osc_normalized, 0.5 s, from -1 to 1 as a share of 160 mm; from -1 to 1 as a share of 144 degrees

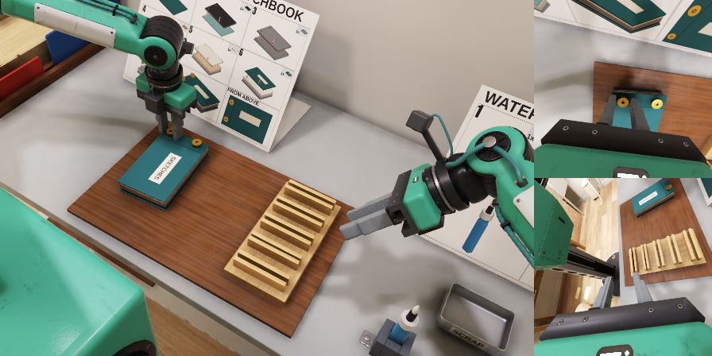R 465 -223 215, -39 62 -68, 91 15 -39, 36. L 565 220 58, 0 0 -100, 5 -100 0, 26. Base. Camera 44 -311 771, 57 32 -76, 56 -83 7

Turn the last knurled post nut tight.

[0.000, 0.000, 0.000, 0.000, 0.000, 0.000, 0.34, 0.005, 0.002, 0.001, 0.000, 0.000, 0.417, 0.52, 0.000, 0.000, 0.000]
